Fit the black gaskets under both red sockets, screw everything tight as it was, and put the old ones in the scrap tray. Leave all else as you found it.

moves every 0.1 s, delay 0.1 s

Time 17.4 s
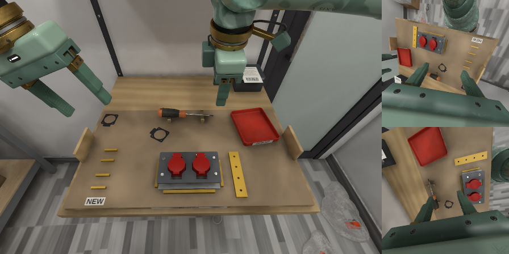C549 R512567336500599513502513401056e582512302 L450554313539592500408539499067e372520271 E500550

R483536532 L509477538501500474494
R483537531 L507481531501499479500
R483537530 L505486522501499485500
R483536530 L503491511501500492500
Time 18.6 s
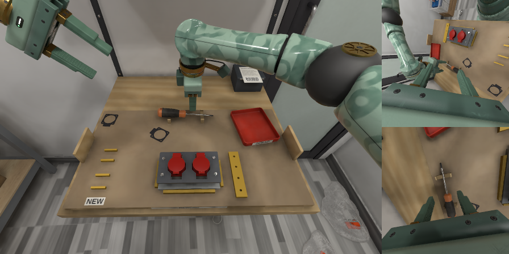C549 R498597362500599513501513401056e555537310 L454544329570571501429570499060e373527274 E500550

hold
L500499499
hold
hold
L501499499
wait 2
R495507500500500500497
R490516501
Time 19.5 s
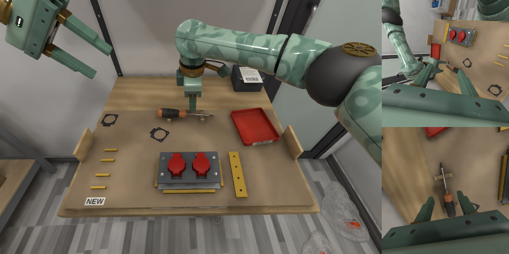C549 R498597362500599514501514401056e555537310 L454544329570571501429570499060e373526274 E500550

R486524502500500501495
R486526503501501501493
R489524502
R494521502
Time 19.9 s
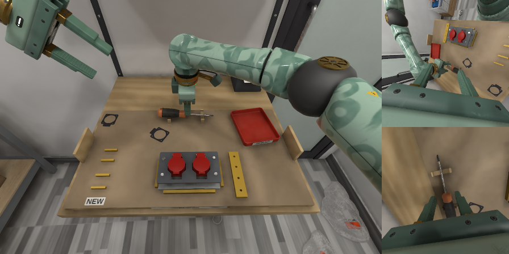C550 R493606363500599513501513401046e548543309 L454544329570571501429570499060e373526274 E500550

R498519502
R499517502
R500510501
R500502500500500500497
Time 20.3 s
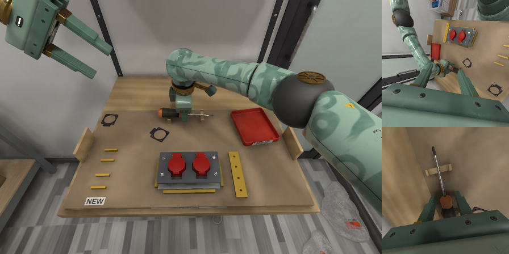C549 R491615364500599514500514401046e544548307 L454544329570571501429570499060e373526274 E500550

hold
R500499500500500500460
R500500500500500500460
R500500499500500500490
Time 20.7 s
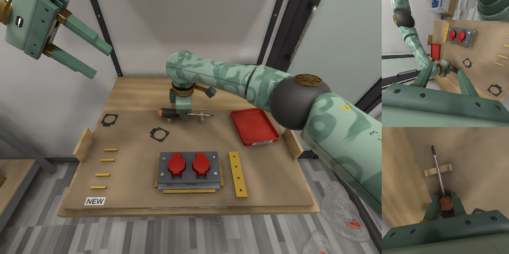C549 R491616364500599513500513401027e543549307 L454544329570571501429570499060e373526274 E500550

R500500499500500500490
R500500499500500500490
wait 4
R500488500 L505503499
R500476499 L511507499
R501465495500499503500e517478506 L518510499
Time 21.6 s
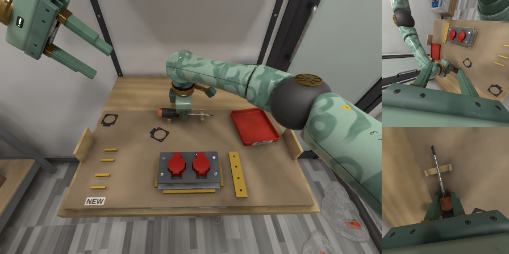C550 R491614364500599513500513401027e544548307 L455544329570571501429571499060e373527274 E500550

R501461488499499507500 L523513498
R502461477497499513500 L526515499
R502463466495498519500 L529516499
R502466458494497524500 L529517499
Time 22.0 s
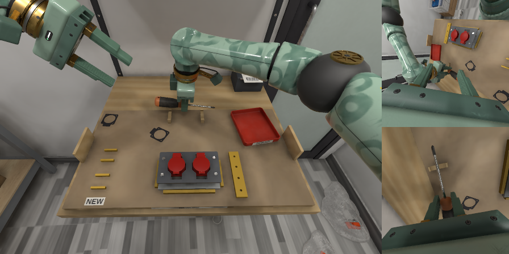C550 R492597357486598512500512401027e562539310 L465550329570571501429570499060e377529279 E500550

R502467455494497526500 L529517498e511502513
R502468455494497526500 L526516498
R502470457494497525500 L523513499
R502475464495498521500 L518511499
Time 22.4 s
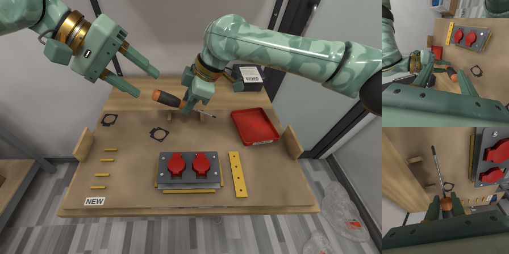C549 R492585342456590505501506400027e581541306 L475556329570571501429570499060e380529284 E500550

R501481474496499515500 L513508499500500499500
R500489486498499509500 L506504499
hold
R500499499
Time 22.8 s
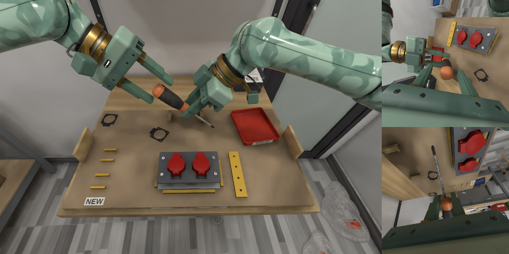C549 R493577331436577499502501400027e593546301 L481560328571570501430571499060e383531287 E500550

hold
L501500500500500500493
L508507501
L516515501500499499492
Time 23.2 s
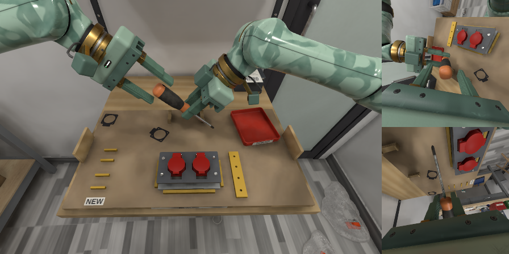C549 R493577331436577499502501400027e593546301 L482561329571570501430571499053e384531288 E500550

L520520501
R500499499 L520520501501500500497
L518518500501500500500
L516515500
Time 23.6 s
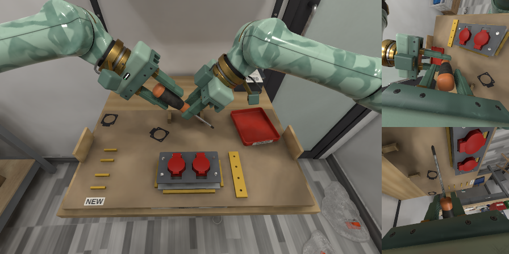C550 R493577330436577499502501400027e593546301 L490569329571570502430571499044e389535292 E500550

L510509499
hold
hold
L500500499500500500460
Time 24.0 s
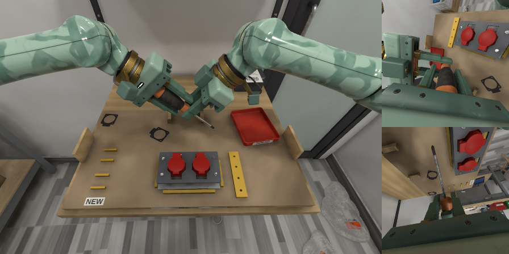C550 R493577330436577499503501400027e593546301 L493572330572570502430572499044e390536293 E500550

L500500499500500500460
L501500499500500500465
L501499499
hold
hold
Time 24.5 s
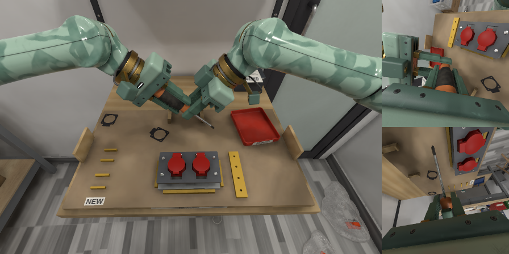C549 R493577330436577499502501400027e593546301 L493572329571570502430571499031e391536293 E500550

R499500500500500500519
hold
R500500499
hold
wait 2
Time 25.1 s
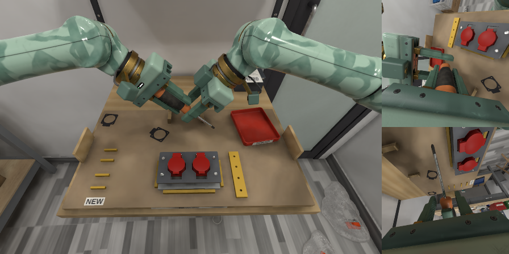C549 R493577330436577499502501400046e593546301 L493572329572570502430572499031e391536293 E500550

R504495500
R510487500
R519477499499501500503
R527470498497502500500
R533474495491508502500
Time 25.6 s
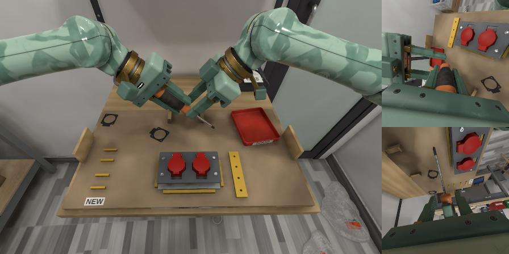C550 R497572331436577499502500400048e596543300 L493572329572570502430572499031e391536293 E500550

R535485490481517503500
R534497485472525504497 L501497499508507501500
R532505483467529505500e533499471 L503493498521521503500
R531510482466531506500e532501468 L506491495530532507500
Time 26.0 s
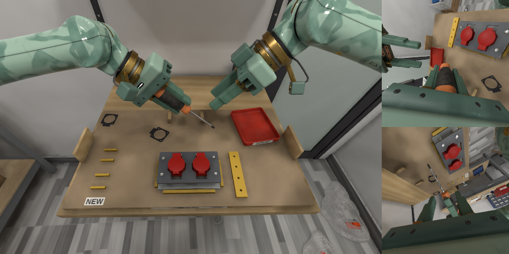C550 R511565327433574495480476405046e608539292 L493572329571570502430571504031e391536293 E500550

R531511483466532506500 L509494493532536510500
R531511483465531506496 L512497490531538513500
R531511484465531506500 L514498488529539516500
R526516485468528505500 L516499487527541518500
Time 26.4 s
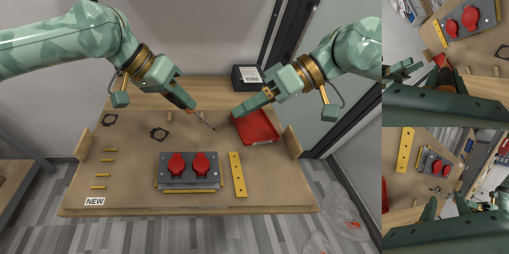C549 R524570320424564494448433446042e622541277 L497570327562579501440546566031e397535297 E500550

R520526487473524504500 L517500486524542519500
R509536491482517503500 L517501485520544520500
R498542496491508501500 L517501485517545520500
R493540499497502500500 L517501486515546519500
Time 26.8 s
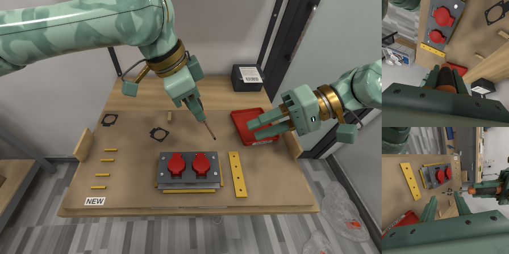C549 R533581315418558498443418496042e628543265 L504570321538592500487505599031e412528304 E500550

R493532499 L516501487512547518500
R495520499501500500500 L514501487508548516500
R498508499 L512501488506548514500
L509501491504548511500
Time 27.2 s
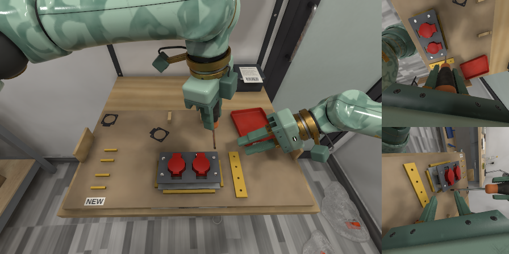C549 R530594315418557498443418499042e627549267 L510571315512599500555494583031e432524307 E500550

L507502494502548507500
L504502497501538504500
R499500500 L501501499500519502500
Re500496502
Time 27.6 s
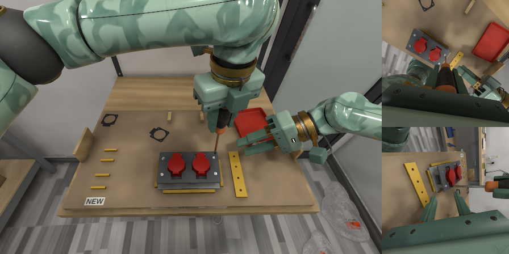C549 R530595315418557498443418499042e627549267 L514572313500600500595500532031e442527308 E500550

L499499499500500500500
hold
hold
hold
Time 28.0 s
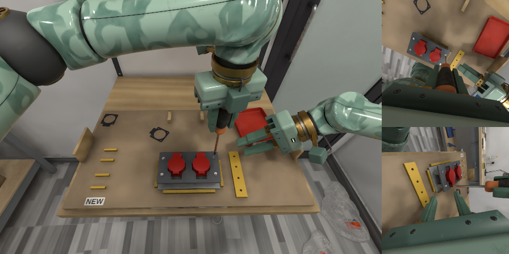C549 R530595315418557498443418499042e627548267 L514572313500600500596500528031e442527308 E500550

L500500500500522500500
L500501499500544500500
L501501499500553500500
L501501499500553500500e506525500
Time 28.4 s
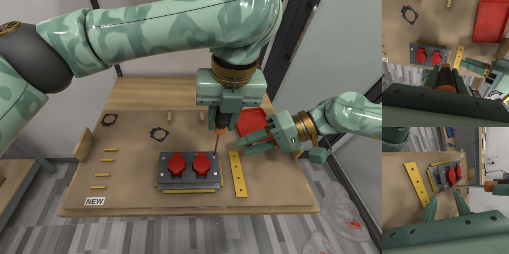C550 R530595315418557498443418499042e627548267 L514572313500600500598500478031e443533308 E500550

L500501499500553500500
L500501498500553500500e504515500
L500501499500554501500e502506500
L500500499500550501500e501500500
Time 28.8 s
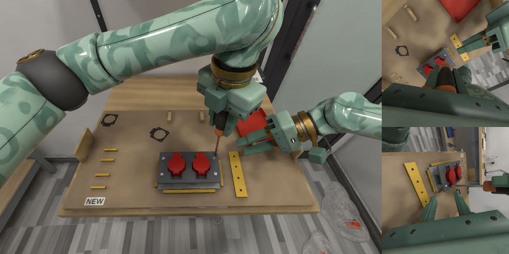C550 R530595315418557498443418499042e627548267 L514573312500600500553500415031e445539308 E500550

L500499499500531500500
hold
L500500500500502500500
hold
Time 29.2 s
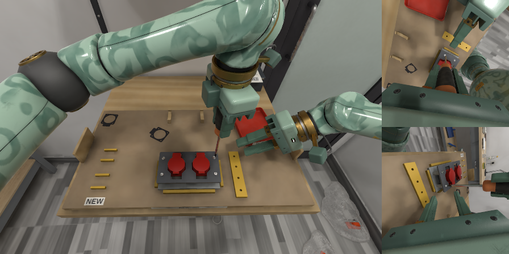C549 R530595315418557498443418499042e627548267 L514573312500600500528500404031e445540308 E500550

hold
L499503499
L499507500
L499509500500500501500
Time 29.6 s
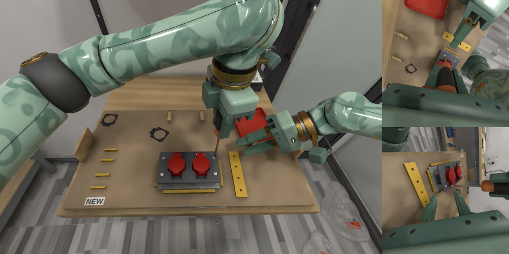C549 R530595315418557498443418499042e627548267 L514574312500600500528500404031e445540308 E500550

L499508500500496501500
L500505499500477500500
L500505499500455499500
L500505500500443499500
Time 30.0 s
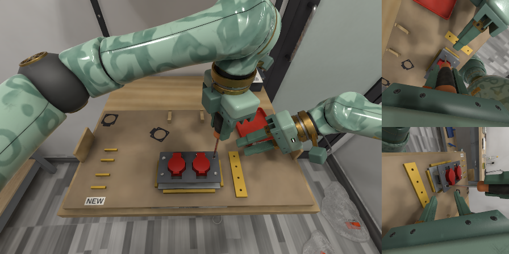C549 R530595315418557498443418499042e627548268 L514576313499600501548501412031e445540309 E500550

L500505500500439500500
L500505499500438500500
L499505499500438500500
L499504500499438500500
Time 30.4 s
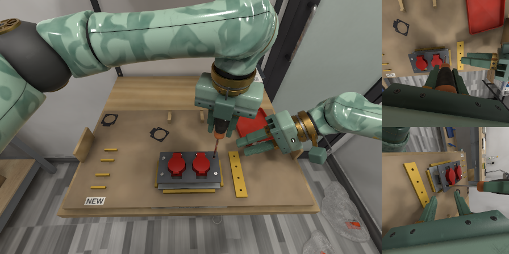C549 R530595315418557498443418499042e627548268 L514576313500600500600500492030e442527308 E500550

L500504500499439500500
L500504499499438500500
L500503499500438500500
L500503499500438500500
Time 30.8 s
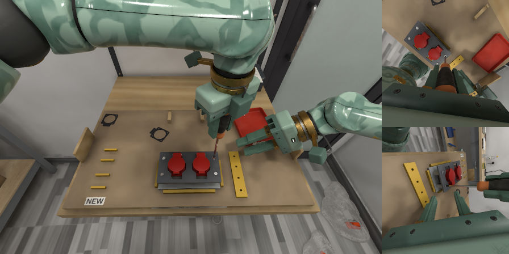C549 R530595315418557498443418499042e627548268 L514576313500600499577500564030e442519307 E500550

L500503499500438500500
L500503499500438499500
L500503499500439499500
L501503500500439499500
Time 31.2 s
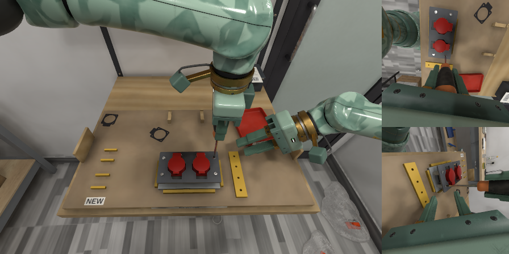C549 R530595315418557498443418499042e627548268 L514576313501600500487500599030e443505302 E500550

L501503500500439500500
L501503500500438500500
L500503500500438499500e509481488
L500503500500438499500e506488492
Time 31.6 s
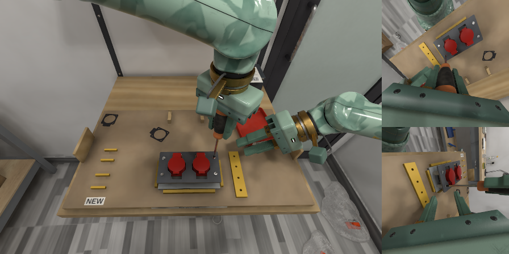C549 R530595315418557498443418499042e627548268 L514576313500600500421500561030e447498298 E500550

L500503500501439499500e503496497
L500503500501438499500e501500500
L500503500501443499500e499503502
L500503500500463499500
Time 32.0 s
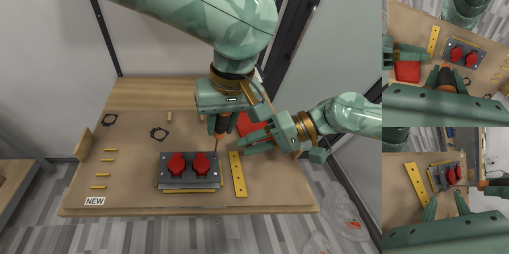C549 R530595315418557498443418499042e627548268 L514576313500600500405500468030e448495296 E500550

Le499503502
hold
L500503500501499500500
hold
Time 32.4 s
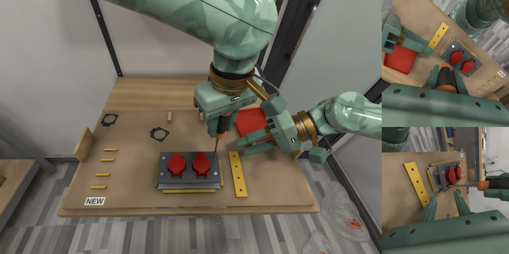C549 R530595315418557498443418499042e627548268 L514576313500600500410500456030e448495296 E500550

hold
L500498500500504500500
L500494500500511500500
L501493500500525500500
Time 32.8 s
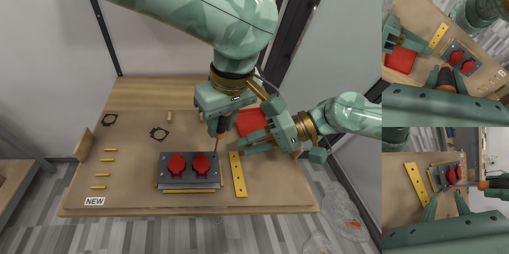C550 R530595315418557498443418499042e627548267 L514575313500600500407500462030e447495296 E500550

R500499499 L500496499500540500500
L500499499500551500500
L500500499500558500500
L500500500500560501500
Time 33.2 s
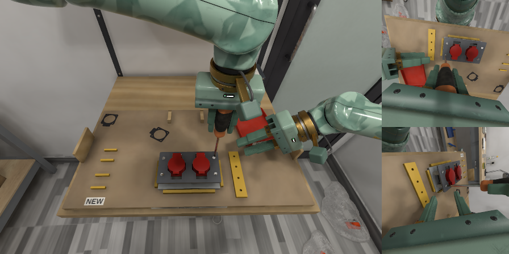C550 R530595315418557498443418499042e627548267 L514574312501600500405501531030e443504301 E500550

L500500499500560501500
L500500499500560500500
L500500499500561500500
L499500499500561501500
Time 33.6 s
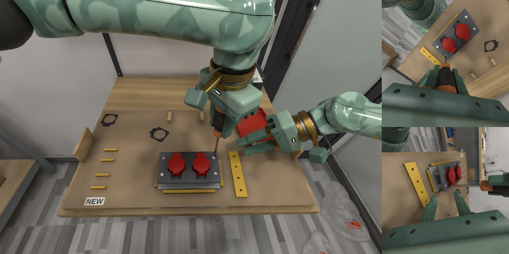C549 R530595315418557498443418499042e627548267 L514574313501600500454501589030e441512305 E500550

L500500499500561501500
L500500499500561501500
L500500499500561500500e503529505
L500500499500561500500
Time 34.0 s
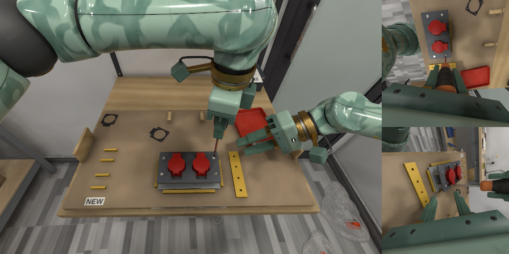C549 R530595315418557498443418499042e627548267 L514574312500600499550501586030e441526308 E500550

L500500500500561500500
L500499500500560501500
L500500499500561501500e507525500
L500500499500561500500
